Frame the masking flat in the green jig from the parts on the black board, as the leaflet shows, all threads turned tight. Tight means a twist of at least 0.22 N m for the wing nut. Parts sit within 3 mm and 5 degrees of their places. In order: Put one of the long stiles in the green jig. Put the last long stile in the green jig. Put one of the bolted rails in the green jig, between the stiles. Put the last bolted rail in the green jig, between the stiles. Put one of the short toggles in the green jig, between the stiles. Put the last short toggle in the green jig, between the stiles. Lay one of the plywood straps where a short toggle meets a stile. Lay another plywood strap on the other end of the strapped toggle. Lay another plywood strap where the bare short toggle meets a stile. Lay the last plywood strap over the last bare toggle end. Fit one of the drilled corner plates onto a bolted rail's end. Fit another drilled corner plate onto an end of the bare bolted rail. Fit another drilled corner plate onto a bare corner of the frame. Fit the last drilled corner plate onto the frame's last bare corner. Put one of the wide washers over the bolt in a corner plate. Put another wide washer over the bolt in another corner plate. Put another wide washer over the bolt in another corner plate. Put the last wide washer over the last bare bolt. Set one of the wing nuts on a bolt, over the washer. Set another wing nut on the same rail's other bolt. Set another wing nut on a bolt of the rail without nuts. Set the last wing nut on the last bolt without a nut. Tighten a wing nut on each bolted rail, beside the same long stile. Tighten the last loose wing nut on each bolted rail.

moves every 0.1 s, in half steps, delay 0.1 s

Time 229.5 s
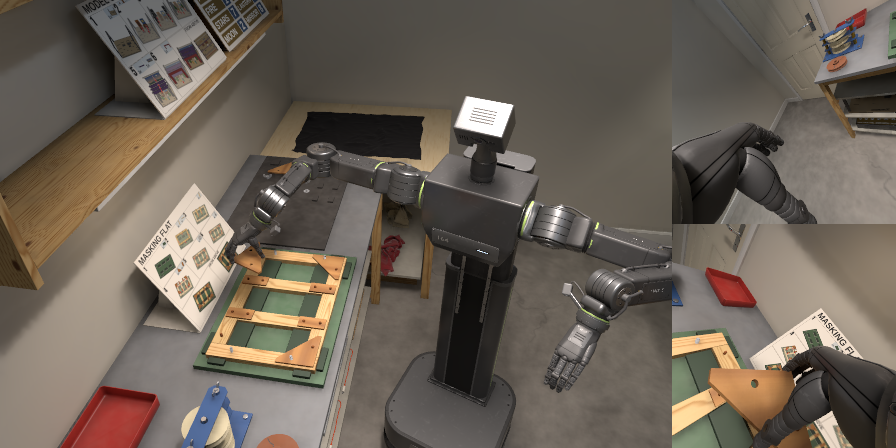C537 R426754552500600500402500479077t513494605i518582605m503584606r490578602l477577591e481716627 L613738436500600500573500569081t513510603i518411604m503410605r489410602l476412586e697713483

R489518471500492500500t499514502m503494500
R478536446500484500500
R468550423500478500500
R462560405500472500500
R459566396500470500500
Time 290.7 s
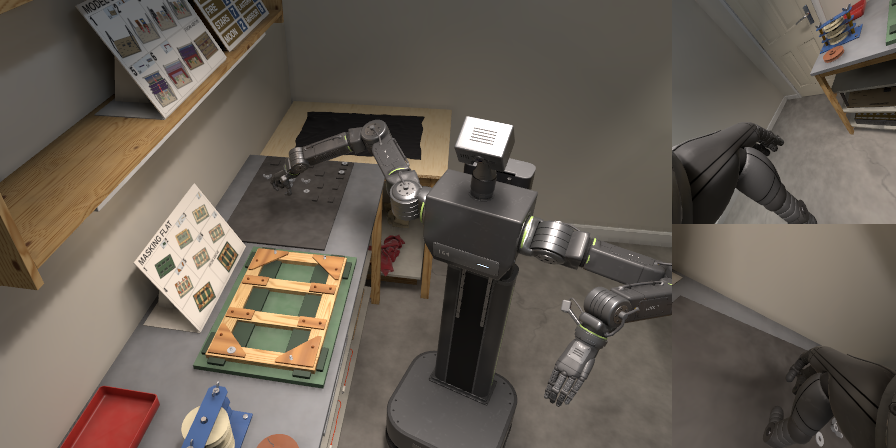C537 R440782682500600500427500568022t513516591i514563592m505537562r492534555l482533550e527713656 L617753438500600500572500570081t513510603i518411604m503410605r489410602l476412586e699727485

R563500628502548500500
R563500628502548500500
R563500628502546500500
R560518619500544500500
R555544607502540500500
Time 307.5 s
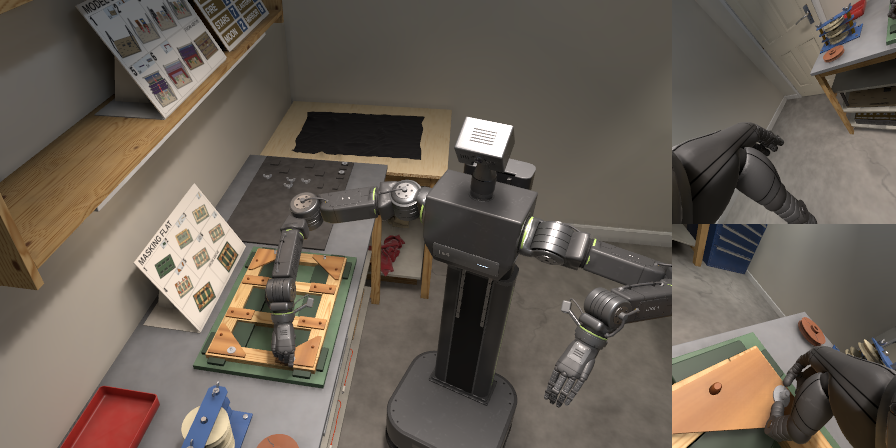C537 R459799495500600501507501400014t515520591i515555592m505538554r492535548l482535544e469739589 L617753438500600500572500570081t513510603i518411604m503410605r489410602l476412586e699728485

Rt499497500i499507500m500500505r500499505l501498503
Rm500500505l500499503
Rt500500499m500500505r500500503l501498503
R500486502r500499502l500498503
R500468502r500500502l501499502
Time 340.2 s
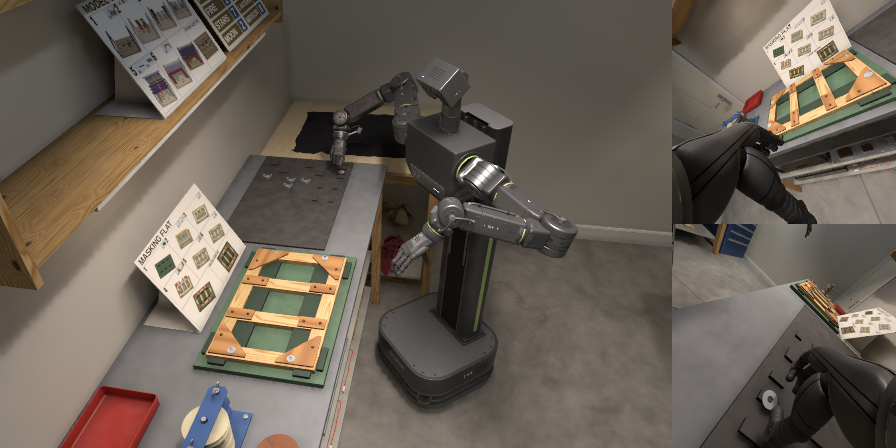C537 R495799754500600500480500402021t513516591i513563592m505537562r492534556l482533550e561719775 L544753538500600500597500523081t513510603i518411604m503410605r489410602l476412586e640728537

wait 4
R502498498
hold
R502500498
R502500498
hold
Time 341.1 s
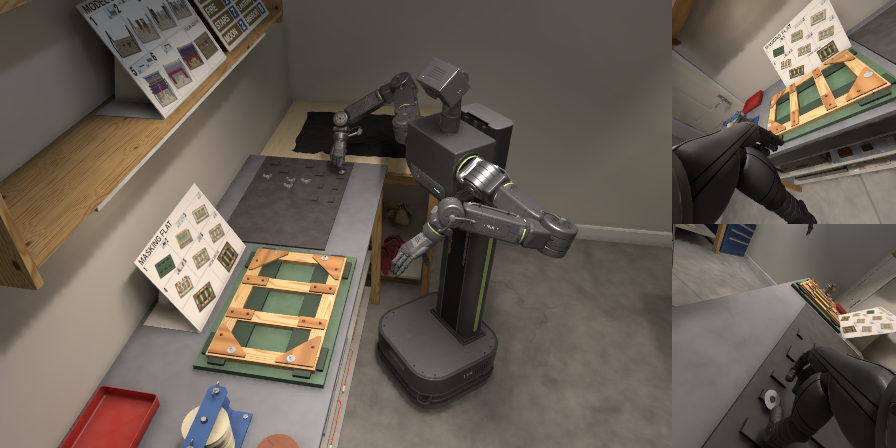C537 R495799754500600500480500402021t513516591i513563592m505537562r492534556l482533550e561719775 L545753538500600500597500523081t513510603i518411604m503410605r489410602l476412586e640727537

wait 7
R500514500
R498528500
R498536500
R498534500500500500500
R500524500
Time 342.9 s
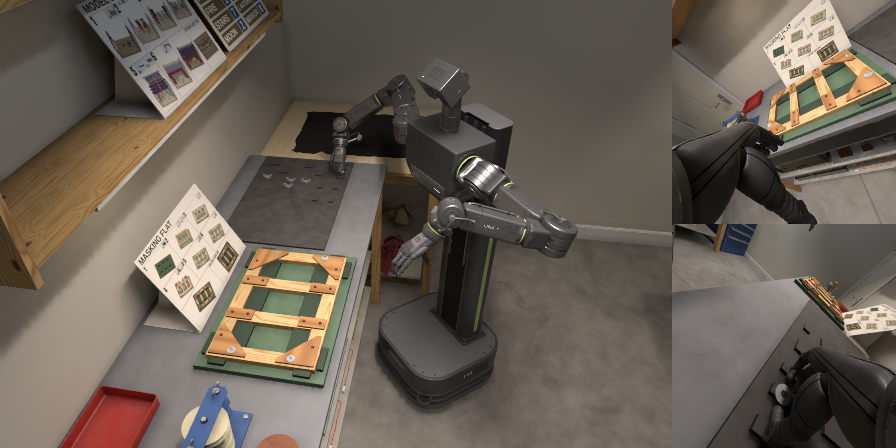C537 R495806753500600500480500402021t513516591i514563592m505537562r492534556l482533550e558722776 L545753538500600500597500523081t513510603i518411604m503410605r489410602l476412586e640727537

Ri501495500
Rt500503499i500495500
Ri500495500
Rt500502500i500495500
Rt500503500i500495500
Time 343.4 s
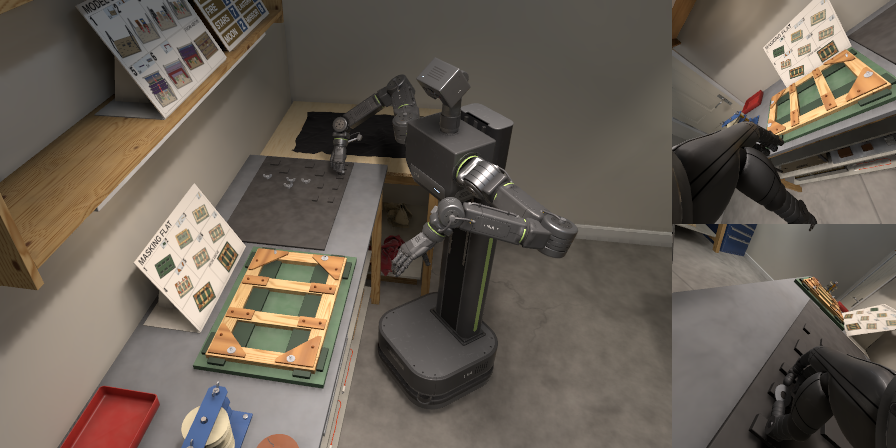C537 R495806753500600500480500402012t514521590i515555592m505537562r492534556l482533550e558722776 L545753538500600500597500523081t513510603i518411604m503410605r489410602l476412586e640727537

Rt500501500i500499500
Rt500501499i500498499r500500499l500500499
Rt500503498i501496497m500500497r500500497l500500498
Ri501496498
Rt501504499i501495498l500500498
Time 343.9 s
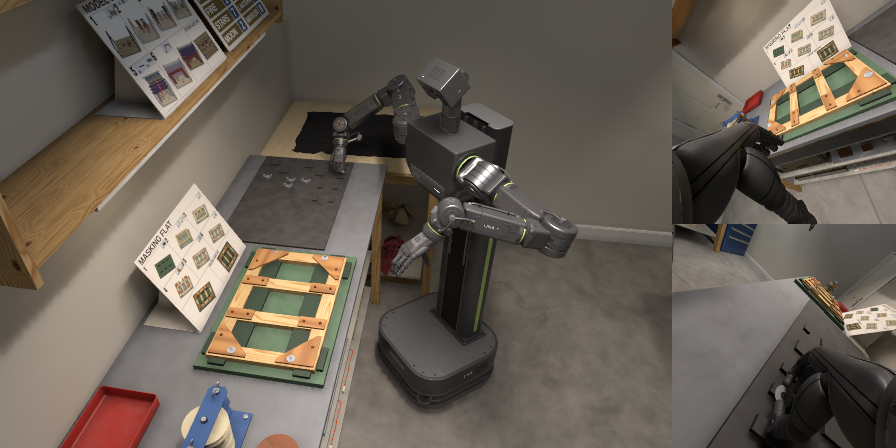C537 R495806753500600500480500402010t514522590i515553591m505537561r492534554l482533549e558722776 L545753538500600500597500523081t513510603i518411604m503410605r489410602l476412586e640727537

Rm500500497r500500498l501500498
Rr500500498
Rm500500497r500500498l500500498
hold
Rt500504498m500500498r500500498l500500498
hold
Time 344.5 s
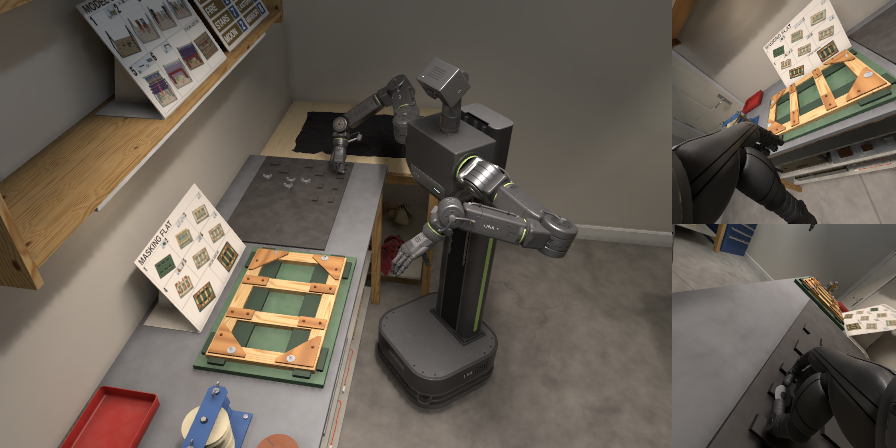C537 R495806753500600500480500402010t515523591i515553592m505537556r492534551l482533546e558722776 L545753538500600500597500523081t513510603i518411604m503410605r489410602l476412586e640727537

R500498500
R500492500
R500484500m500500499r499501499l500501499
R502474500
R502462500
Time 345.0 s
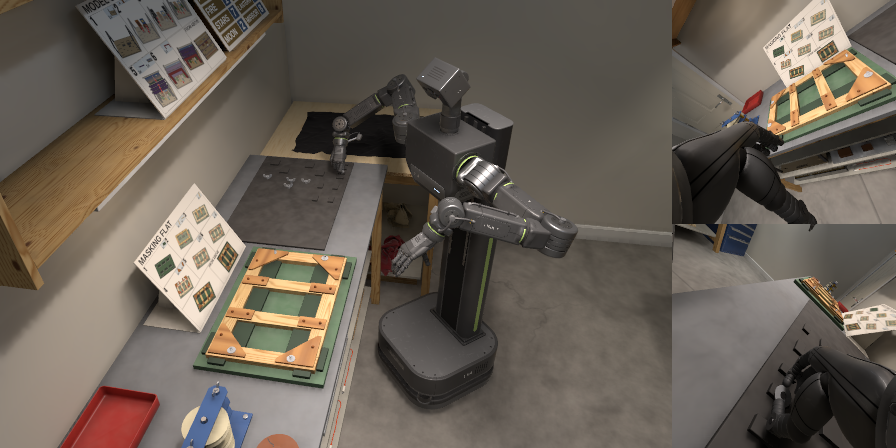C537 R495805753500600500480500402010t515523591i515553592m505537555r492534549l482533545e558721776 L545753538500600500597500523081t513510603i518411604m503410605r489410602l476412586e640727537

R502436500
R500412496
R491398475500502500500
R481400448
R467426415498504498500
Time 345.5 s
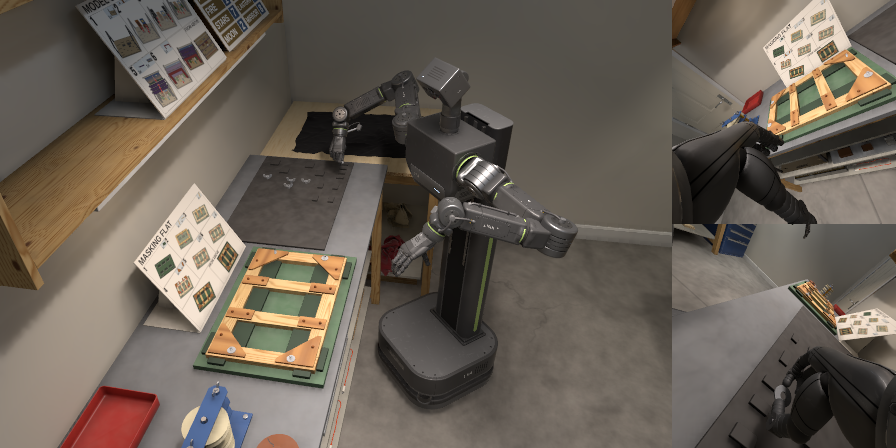C537 R494792752499600500480500402010t515523591i515553592m506537554r491534549l482534544e563717775 L545753538500600500597500523081t513510603i518411604m503410605r489410602l476412586e640727537

R457454390498506498500r500501499l500501500
R449480374498508498500
R449492368498508500500
R448498366
R450498366498506502500
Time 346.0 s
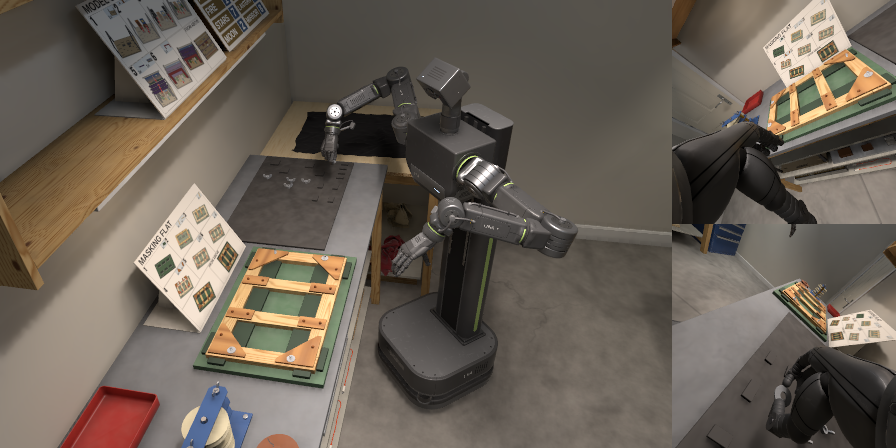C537 R486782732501600500476501403010t515523591i515553592m506537554r491535548l482535544e555713775 L545753538500600500597500523081t513510603i518411604m503410605r489410602l476412586e640727537

R448498366498506502500
R448498366498508502500
R448500364498508502500
R450498364498508502500
R450498364498508502500
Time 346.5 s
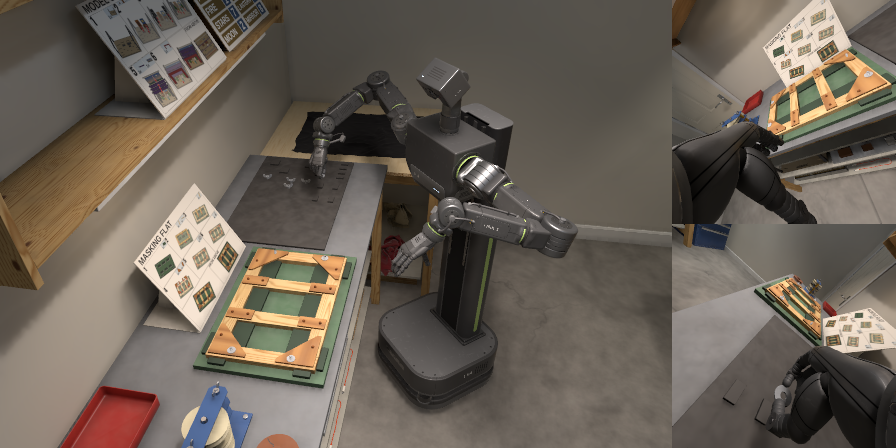C537 R475782705501600501472501404010t515523591i515553592m506537554r491535548l482535544e534716772 L544753538500600500597500523081t513510603i518411604m503410605r489410602l476412586e640727537

R448498366498508502500
R448498366498508502500
R448498366498508502500
R448498366498508502500
R448498366498508502500
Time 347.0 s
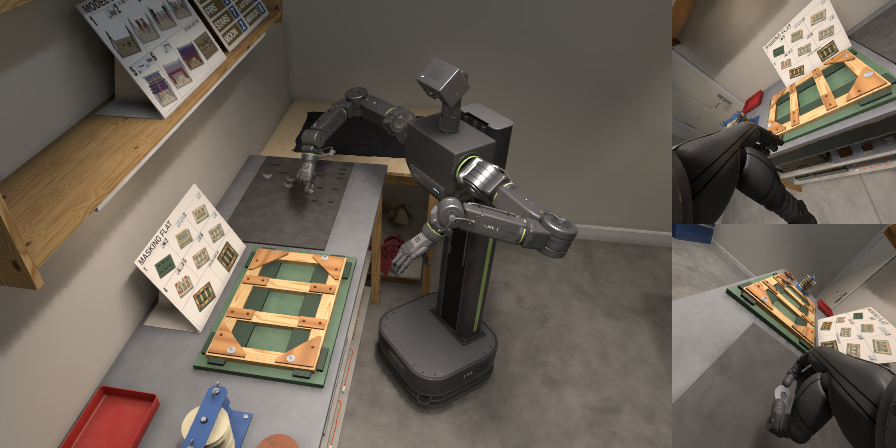C537 R464782678501600500467501406010t515523591i515553592m506537554r491535548l482535544e511729761 L544753538500600500597500523081t513510603i518411604m503410605r489410602l476412586e640728537

R448498366498508502500
R448498366500508502500
R448498366500508502500e423536377
R448498366
R448498366500506504500
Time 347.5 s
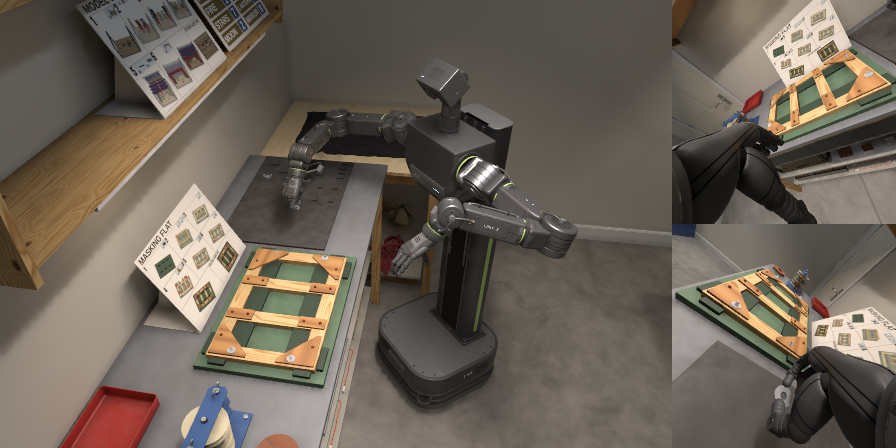C537 R453782651501600500462501408010t515523591i515553592m506537554r491535548l482535544e493741740 L544753538500600500597500523081t513510603i518411604m503410605r489410602l476412586e640728537

R450498366500508504500
R450500366498508502500
R451504370498508502500
R456518386
R464536405500506504500
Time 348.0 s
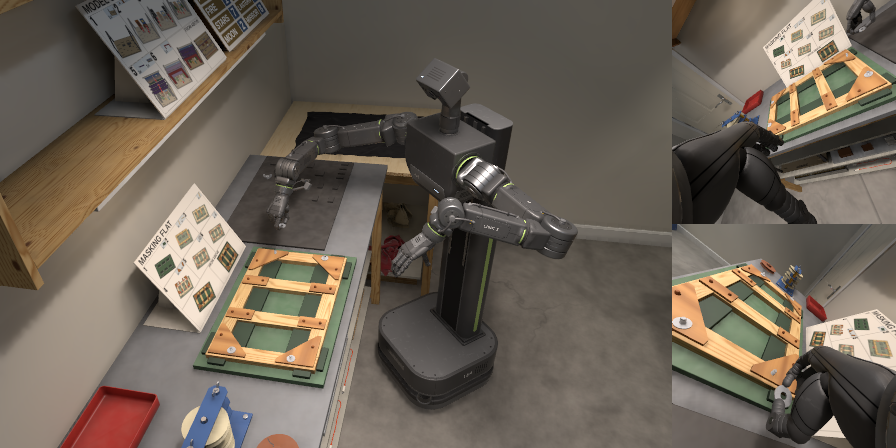C537 R442782624501600500458501409010t515523591i515553592m506537554r491535548l482535544e483744712 L545753538500600500597500523081t513510603i518411604m503410605r489410602l476412586e640728537

R478546440
R489544471
R495530492
hold
R500506502
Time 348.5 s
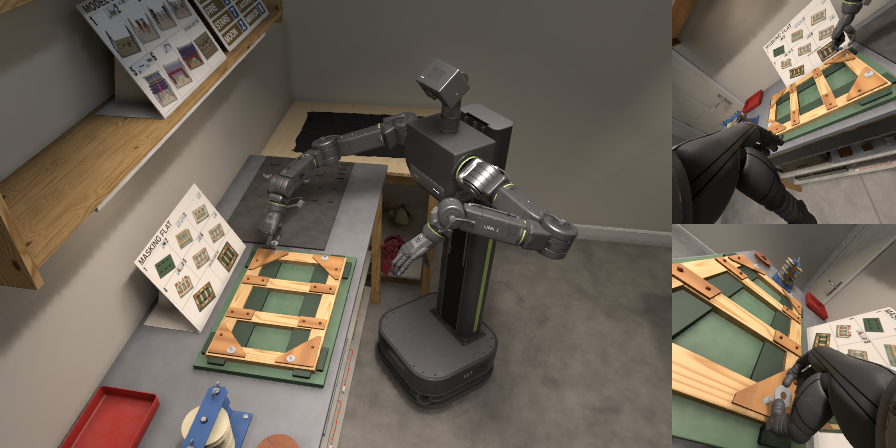C537 R437790611500600500455500411010t515523591i515553592m506537554r491535548l482535544e483747698 L545753538500600500597500523081t513510603i518411604m503410605r489410602l476412586e640728537

hold
hold
hold
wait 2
R501498506
hold
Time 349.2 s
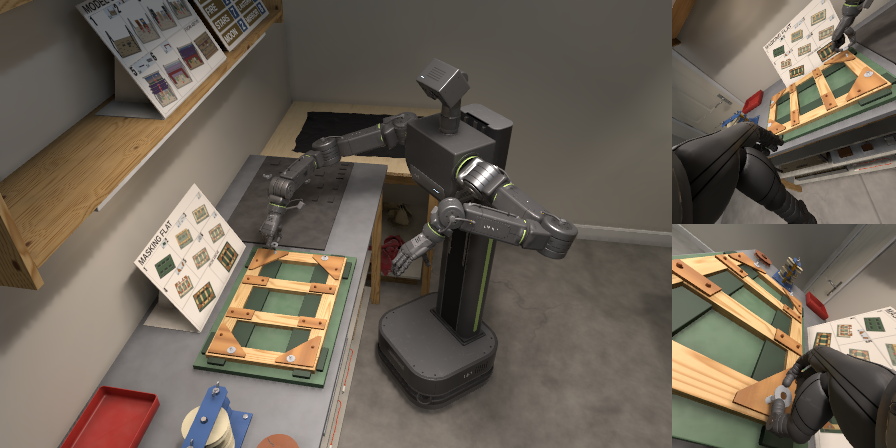C537 R437791611500600500455500411010t515523591i515553592m506537554r491535548l482535544e483748698 L545753538500600500597500523081t513510603i518411604m503410605r489410602l476412586e640728537

hold
hold
R502498502
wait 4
Rt499504497i501495499
hold
hold
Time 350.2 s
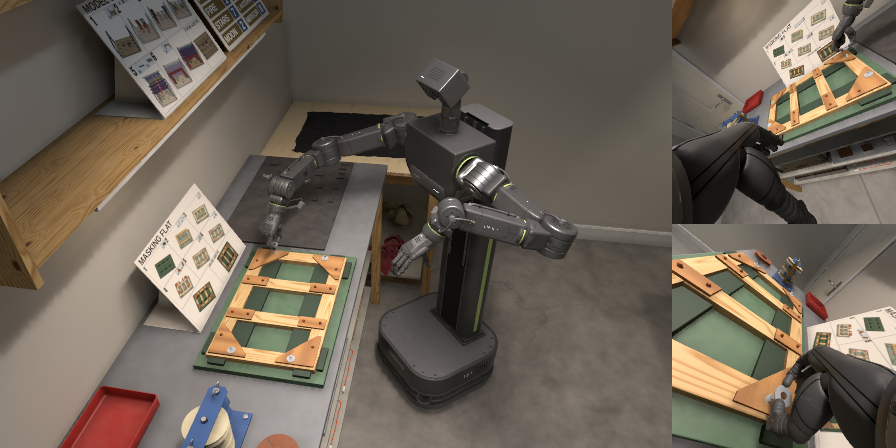C537 R437790611500600500455500411010t515523591i515553592m506537554r491535548l482535544e483748698 L545753538500600500597500523081t513510603i518411604m503410605r489410602l476412586e640728537

R502500502
R502502498
R503506494
R502508496
R502512498
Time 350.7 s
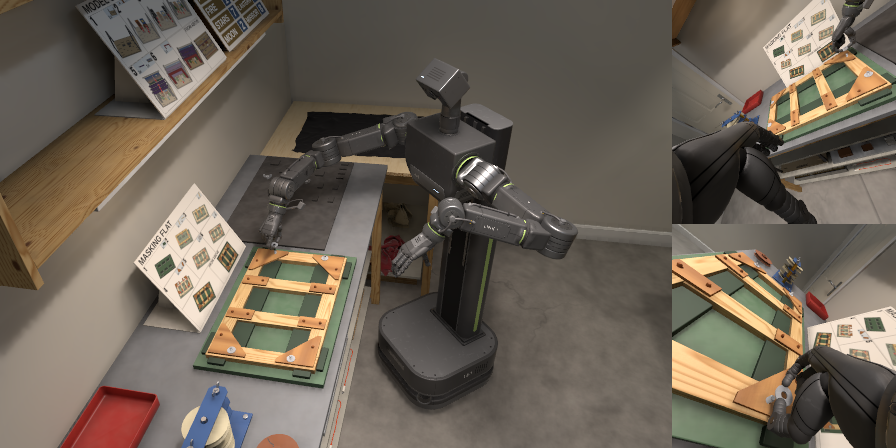C537 R437791611500600500455500411009t514524590i515554593m506537554r491535548l482535544e483748697 L545753538500600500597500523081t513510603i518411604m503410605r489410602l476412586e640728537

R502514502
R502514502
R502514502
R500514502
R502514502
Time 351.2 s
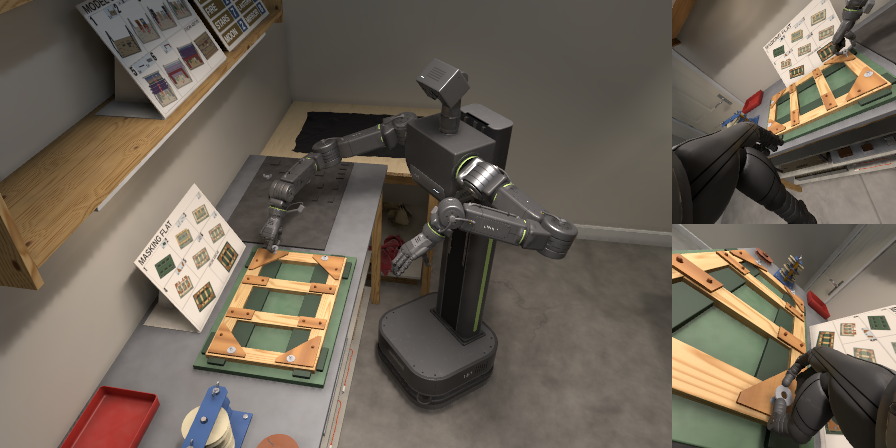C537 R437794610500600500455500411009t514524590i515554593m506537554r491535548l482535544e483749697 L545753538500600500597500523081t513510603i518411604m503410605r489410602l476412586e640728537

R502514502
R502514502
R500514504e500500498
R500514504t500502499i500494497
R500512504
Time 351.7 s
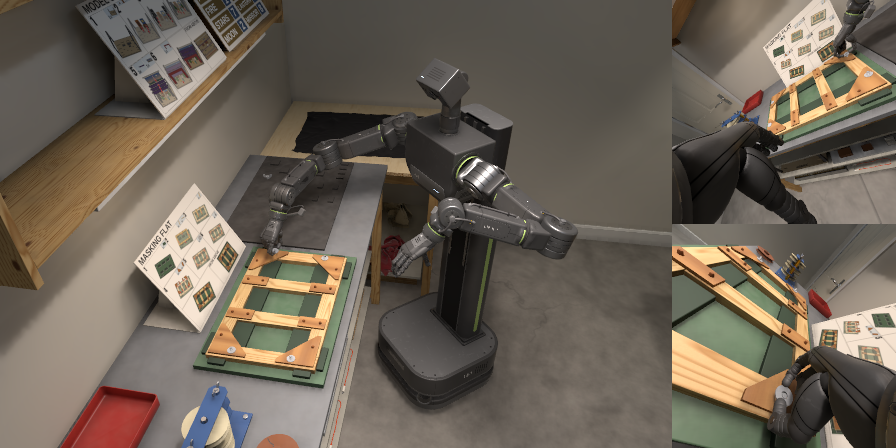C537 R437797610500600500455500411009t514524590i515554593m506537554r491535548l482535544e484751696 L545753538500600500597500523081t513510603i518411604m503410605r489410602l476412586e640728537

R500508502
hold
hold
hold
Rt500502499i501495498
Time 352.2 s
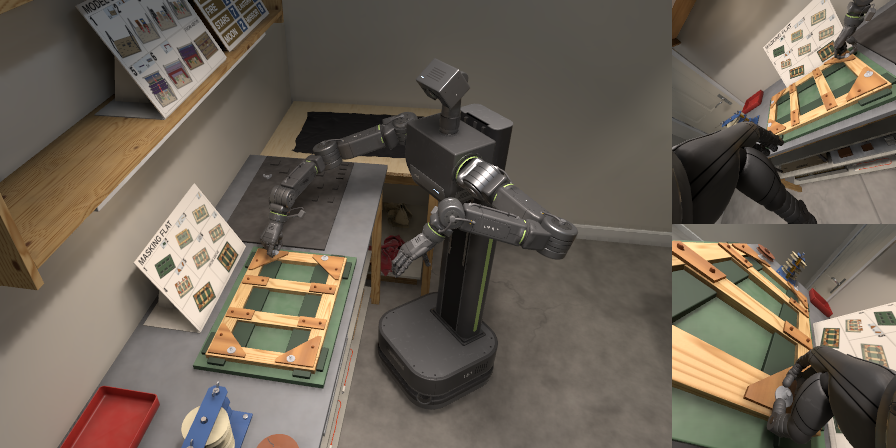C537 R437799610500600500455500411009t514524590i515553592m506537554r491535548l482535544e484751696 L545753538500600500597500523081t513510603i518411604m503410605r489410602l476412586e640728537

Rt500501499i500498499
Rt500499500i500501500
hold
Rt500497500i500502500
Rt500497500i500503500
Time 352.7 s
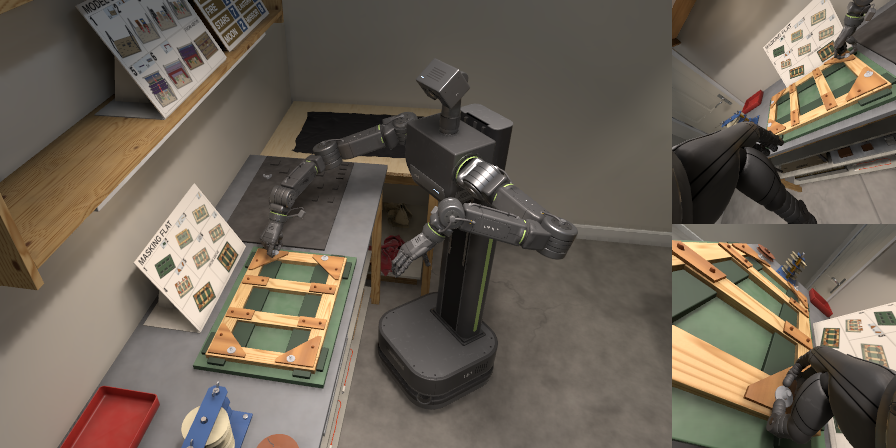C537 R437799610500600500455500411010t514523590i515554592m506537554r491535548l482535544e484751696 L545753538500600500597500523081t513510603i518411604m503410605r489410602l476412586e640728537

Rt499495500i499507500m500500501r500500501l500500501
Rt499494500i498510499m500499504r500499504l500498502
Rt499496500i498510499m500500505l500499502
R502500502t500498500i499506499m500500505r500500502
R502498502i500500499m500500504r500500502l500500501
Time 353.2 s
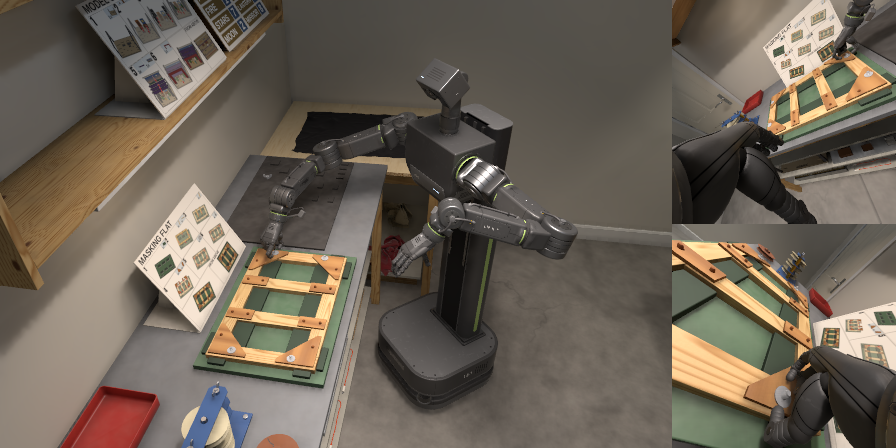C537 R437799610500600500455500411022t513516590i513565591m506537558r492534552l482533546e484751696 L545753538500600500597500523081t513510603i518411604m503410605r489410602l476412586e640728537

R502484502i500497500m500500503l500500501
R502466502l500500501
R500438502r500500502l500500501
R500418504m500500501l501500501
R500416504r500500502l501500501
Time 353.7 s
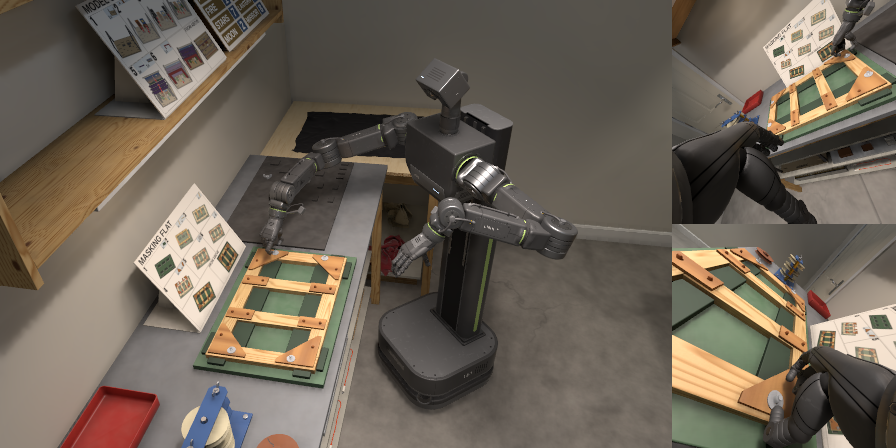C537 R437793610500600500455500411021t513516590i514563591m505537562r492534554l481533547e483749697 L545753538500600500597500523081t513510603i518411604m503410605r489410602l476412586e640728537

R502430504l500500501
R502454502l500500501
Rl500500501
hold
Rl500500501
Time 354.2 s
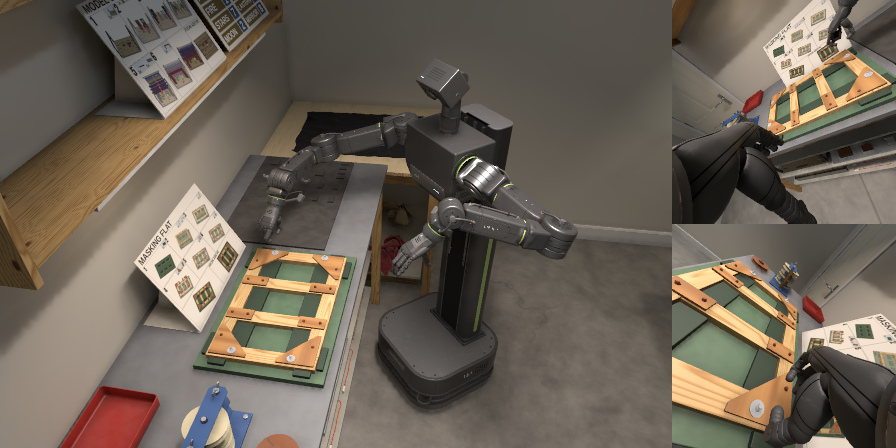C537 R437782610500600500455500411021t513516590i514563591m505537562r492534555l482533549e482744697 L545753538500600500597500523081t513510603i518411604m503410605r489410602l476412586e640728537

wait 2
Rt500500501i500501501
Rt501496506i500506508m499500508
Rt501488512i501515513m499509526
Rt501479512i503522511m499534540
Rt499478507i504517505m500545534
Rt499485502i505510501m501543518
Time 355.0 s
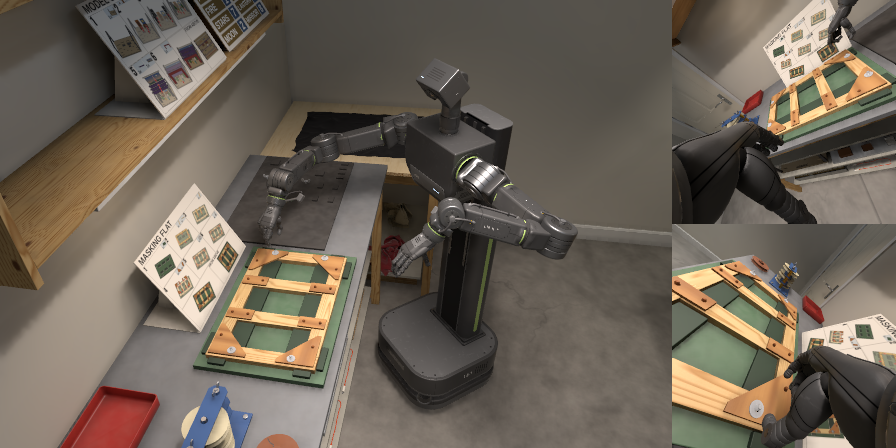C537 R437782610500600500455500411043t514505602i514578604m504544588r492534555l482533549e482744697 L545753538500600500597500523081t513510603i518411604m503410605r489410602l476412586e640728537

Rt499493500i504503500m501526503
Rt499497500i503502500m501513500
hold
R500498504t500502501i500497501m500498500
R496498517498506500500t500507501i500490501m500491500
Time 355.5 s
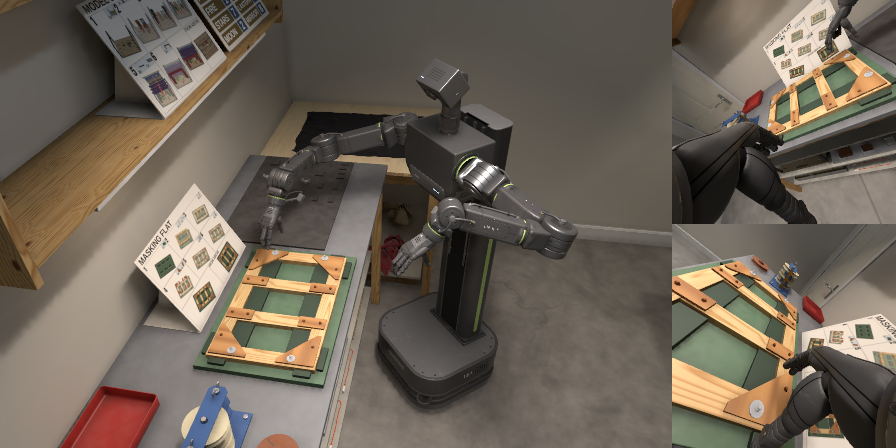C537 R437782610500600500455500411081t513490603i520589604m505589606r492534555l482533549e482744697 L545753538500600500597500523081t513510603i518411604m503410605r489410602l476412586e640728537

R489498535498516500500t500513501i500488501m500489500
R476498565500530500500i500489500m500489500
R467498592500544500500i500490499m500489499e503494566
R457498613500556500500i500489500m500488500e506490578
R452500625500562500500t500503498i500489500m500488500e508488580
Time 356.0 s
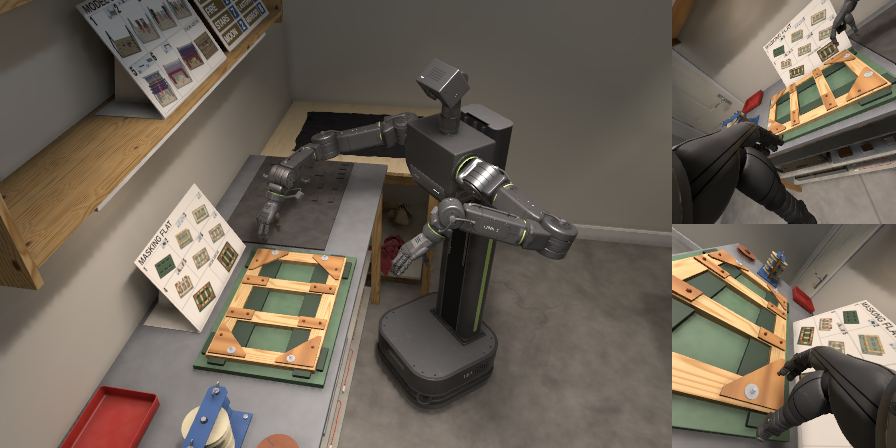C537 R434782618500600500443500418059t513504606i520574605m505575605r492534555l482533549e482744704 L545753538500600500597500523081t513510603i518411604m503410605r489410602l476412586e640728537

R451500632500564498500t500508499i500489500m500488500
R451500632500564500500t500511500i500495500m500495500
R451498632500564500500t500512500i500496500m500496500
R449498632500566500500t500502500i500498500
R449498632500566500500t500499500
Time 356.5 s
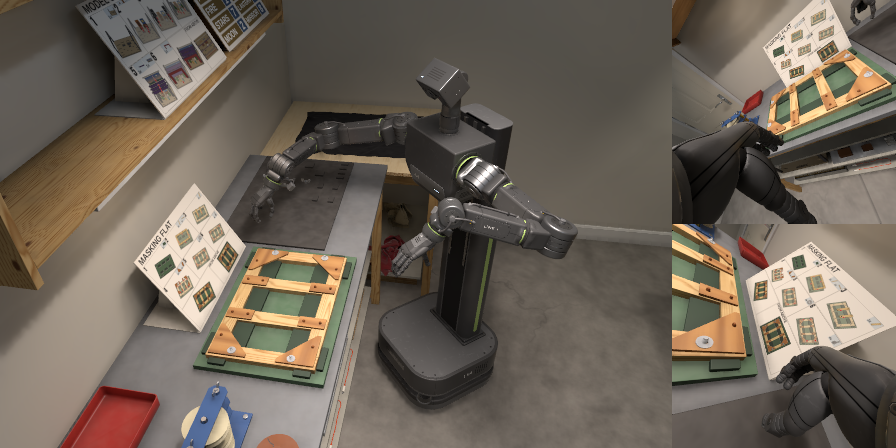C537 R424782644500600499413500450036t513513605i520561605m505562605r492534555l482533550e484742720 L545753538500600500597500523081t513510603i518411604m503410605r489410602l476412586e640728537

R449498632502566500500t500503500m500499500
R455500633502566500500i500498500m500498500
R461498635502566500500t500501500i501500500m500499500e514490537
R474498637502566500500t500501500i500500499e516488541
R484498640502566500500t500502500i500501500e518488542
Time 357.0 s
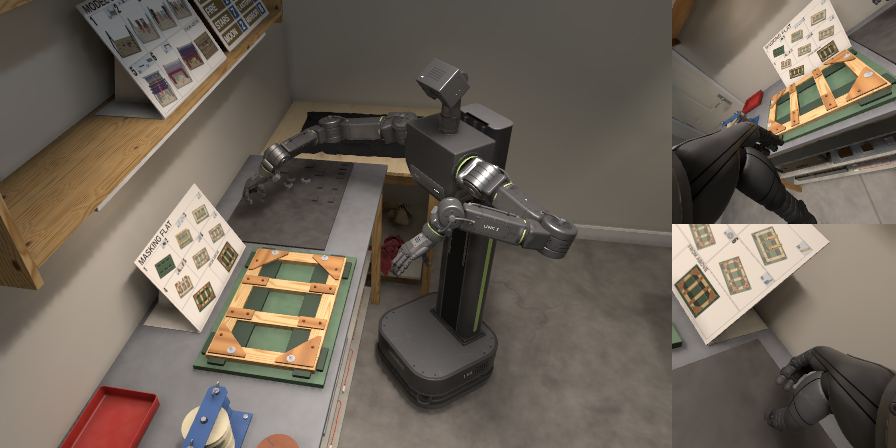C537 R414782671500600499400500495029t513517605i520559605m505559605r492534555l482533550e488741730 L544753538500600500597500523081t513510603i518411604m503410605r489410602l476412586e640728537

R494498641502566500500e523486546
R500498641502566502500e523484544
R506500640502566500500e522478542
R508500640500566500500e520474538
R508500642500566500500e520464536
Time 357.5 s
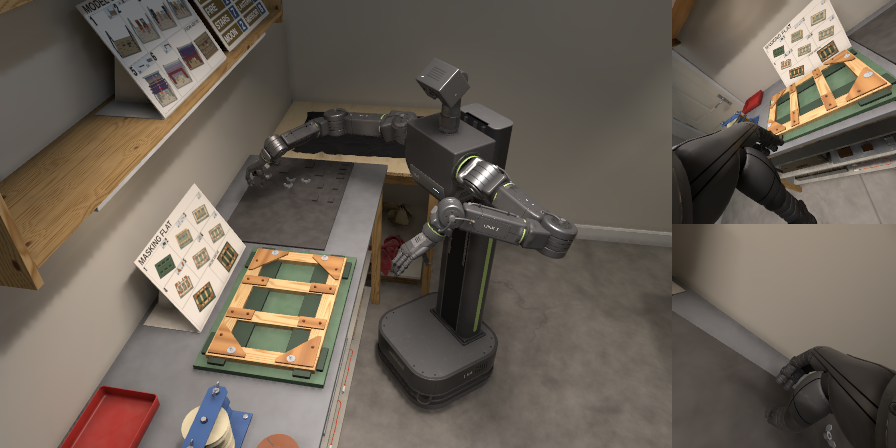C537 R412782699500600500408500540028t513519605i520560605m505559605r492534555l482533550e492738740 L544753538500600500597500523081t513510603i518411604m503410605r489410602l476412586e640728537

R508498642500564500500e515456531
R508498642502564500500e510450523
R510498642502566500500e507452513 Le498500498
R510506640502566500500e503466508
R509518634500562500500e498480498 Le498500500
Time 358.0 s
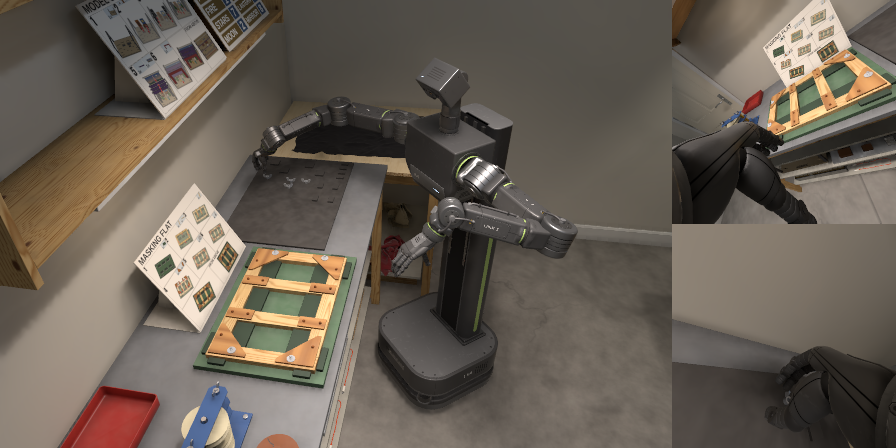C537 R413782728500600500436500577028t513519605i520560605m505559605r492534555l482533550e496729746 L545753538500600500597500523081t513510603i518411604m503410605r489410602l476412586e640728537

R507544606500548500500e491498491
R505568570502532500500
R503574534502516500500
R501562512
R502538504
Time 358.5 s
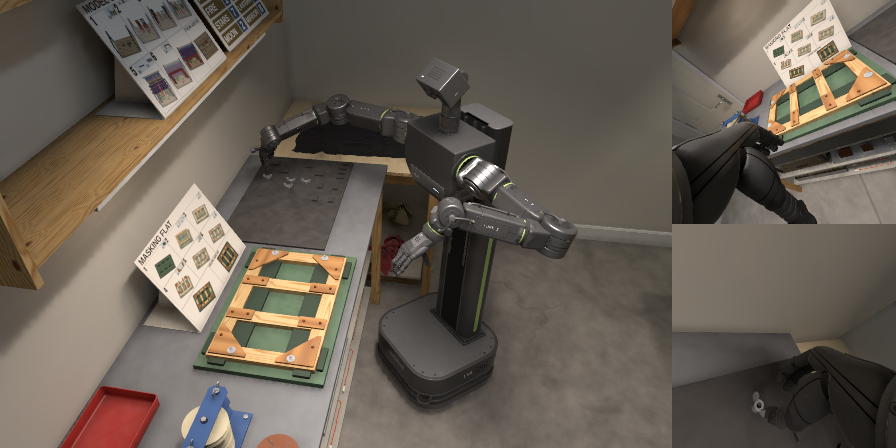C537 R415791748500600500463500593028t513519605i520560605m505559605r492534555l482533550e495728745 L544753538500600500597500523081t513510603i518411604m503410605r489410602l476412586e640728537

R502518500
hold
hold
hold
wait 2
R504498498
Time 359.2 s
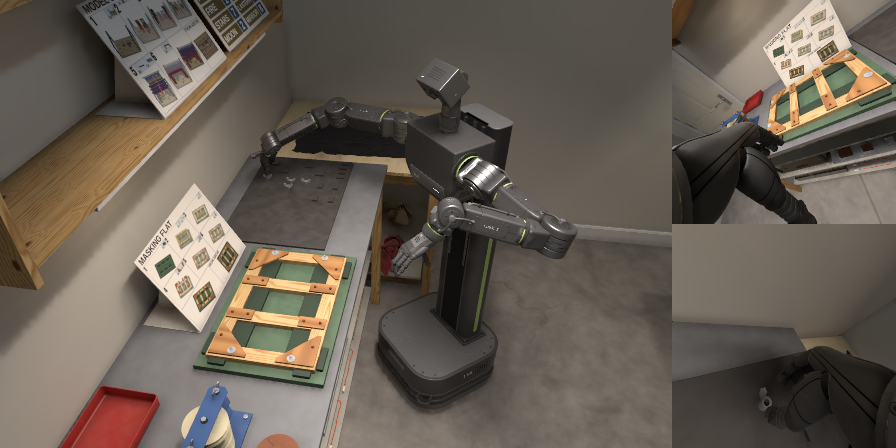C537 R414797748500600500464500593028t513519605i520560605m505559605r492534555l482533550e494730744 L544753538500600500597500523081t513510603i518411604m503410605r489410602l476412586e640728537

hold
hold
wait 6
R502516500500502500500
R502532500
R502542500500504500500
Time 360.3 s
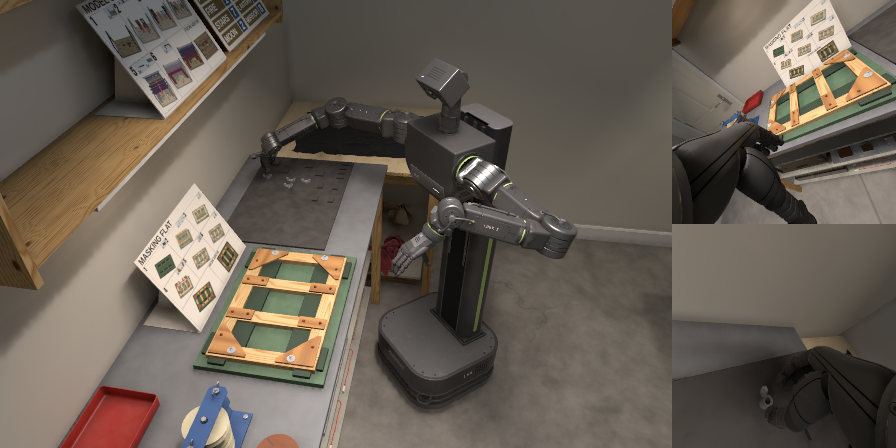C537 R415798748500600500464500593028t513519605i520560605m505559605r492534555l482533550e494730744 L545753538500600500597500523081t513510603i518411604m503410605r489410602l476412586e640728537

R504538500
R504526500
hold
hold
hold
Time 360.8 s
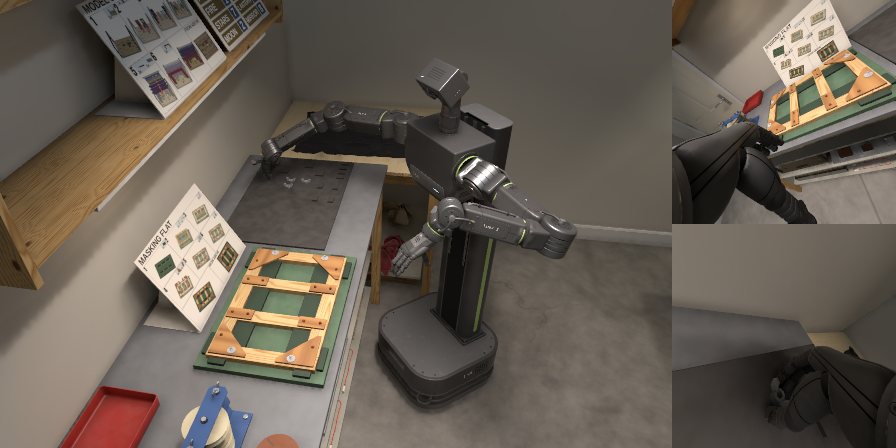C537 R415804748500600500466500594028t513519605i520560605m505559605r492534555l482533550e493733742 L544753538500600500597500523081t513510603i518411604m503410605r489410602l476412586e640728537

hold
Rt499505500i500495500m500495500
hold
Rt500505500i500495500m500495500
Rt500505500i500494500m500495500
Rt500505500i500495500m500495500
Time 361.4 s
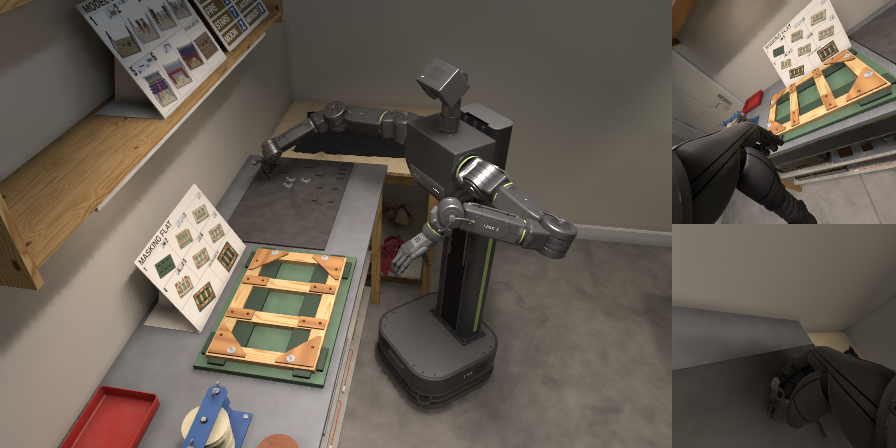C537 R415804748500600500466500594018t513524605i520555605m505554605r492534555l482533550e493733741 L544753538500600500597500523081t513510603i518411604m503410605r489410602l476412586e640728537

Rt500505500i500494500m500495500
Rt500505500i500494500m500494500
Rt500501500m500494500
Rt500505499i499498499m500498499
Rt501511496i499496497m500497497r500500499l501500499
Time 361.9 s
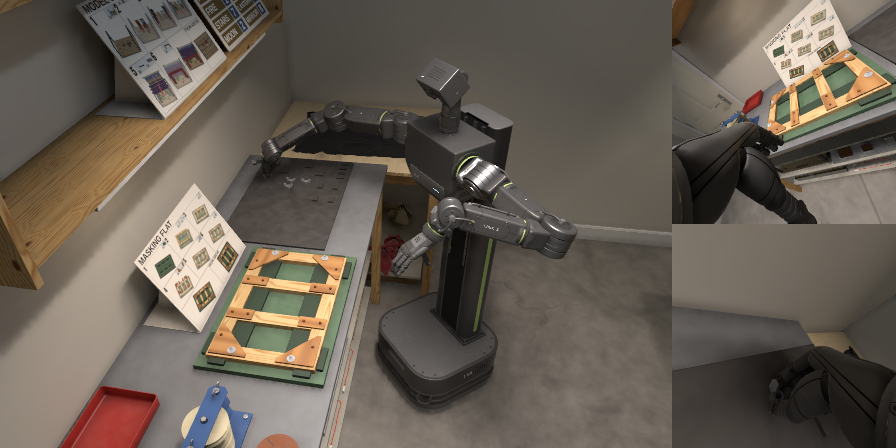C537 R415804748500600500466500594010t512526605i521548606m505548606r492534555l482533550e493733742 L545753538500600500597500523081t513510603i518411604m503410605r489410602l476412586e640728537

Rt502518494i498494497m499495496r500500497l501500498
hold
Ri498492498m499493497l501500498
Ri498491497r500500498l500500498
Rr500500498
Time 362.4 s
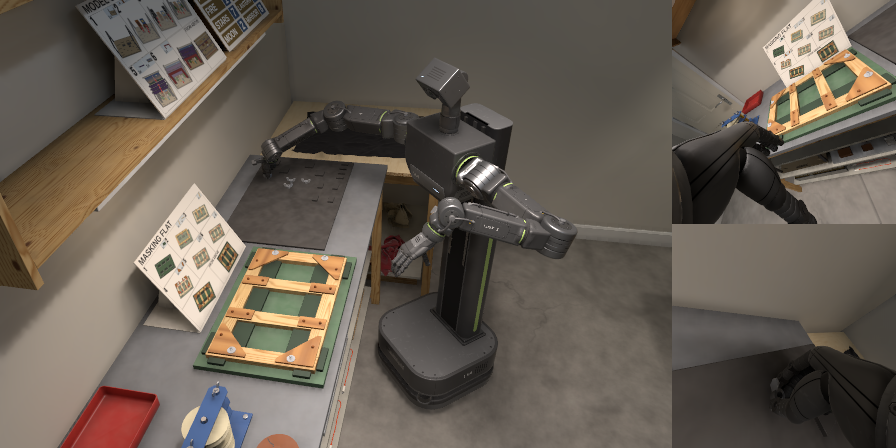C537 R415804748500600500466500594008t513529604i520550606m505548605r492534552l483533547e493733741 L544753538500600500597500523081t513510603i518411604m503410605r489410602l476412586e640728537

Rr500500498l500500498
R500490502
R500478502r500500498l500501498
R502452500
R502420500
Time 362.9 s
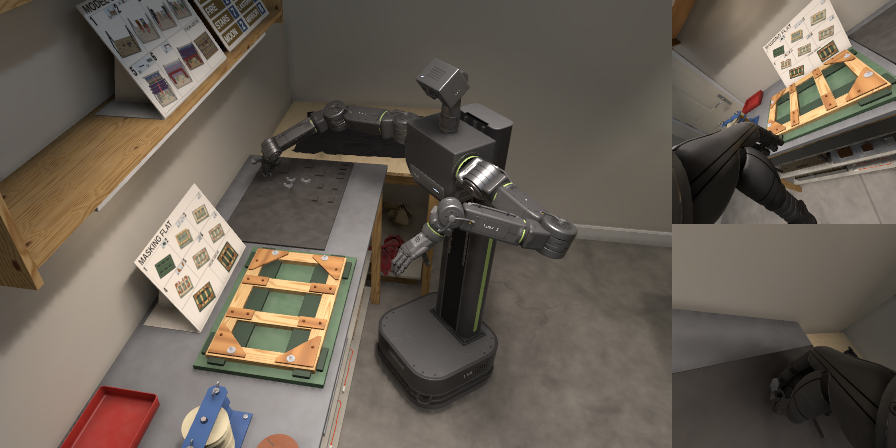C537 R415802748500600500466500594007t513529604i520549606m504548605r492534550l482534544e493733742 L544753538500600500597500523081t513510603i518411604m503410605r489410602l476412586e640728537

R506400483500490500500t501515495r500501498l500501499
R510392457500472500500
R514410422500452500500e525468534 Le498500500
R520438396500434500500e525476530
R524466377500422500500
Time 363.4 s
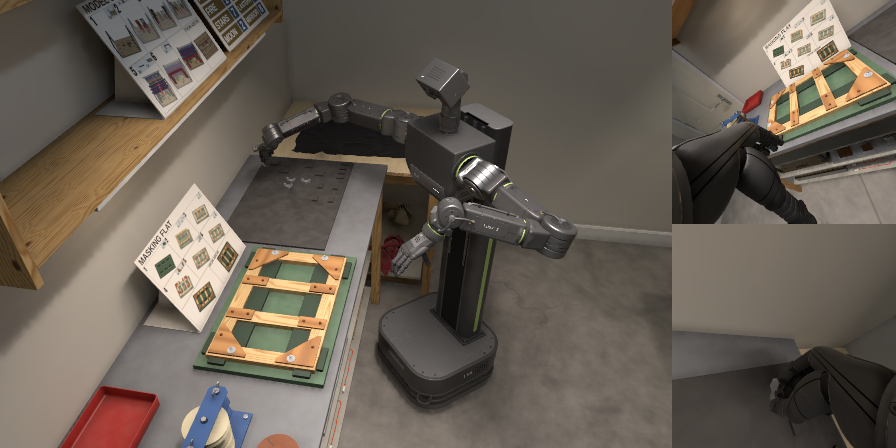C537 R416784740500600500451500587007t512529604i519549606m504548605r492535548l482535543e497727748 L545753538500600500597500523081t513510603i518411604m503410605r489410602l476412586e640728537

R525486367498416500500
R525492365498414500500r500501499
R524496363498412498500
R527496365498412498500
R526496363498412498500
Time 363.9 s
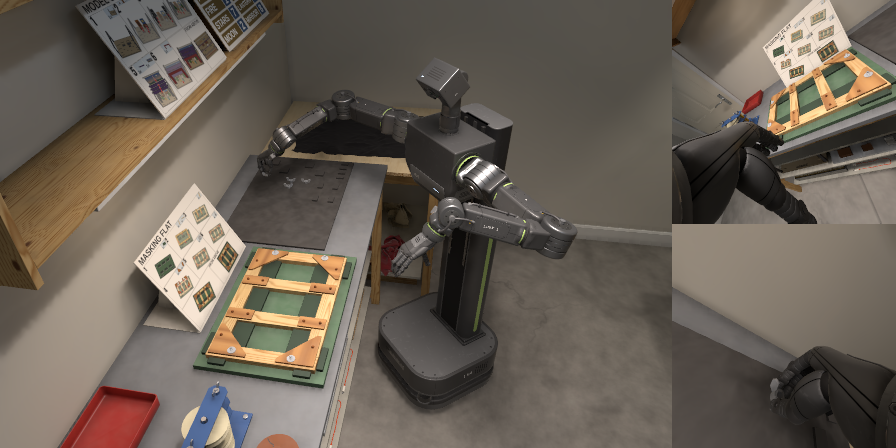C537 R420781714500600501411500545007t512529604i519549606m504548605r492536547l482535543e500725751 L544753538500600500597500523081t513510603i518411604m503410605r489410602l476412586e640728537

R526496363498414500500e486494481
R524498363498414500500e479492474
R525498365498412500500e475492468
R525496365498412500500e470494461
R525496365498412500500e467494455
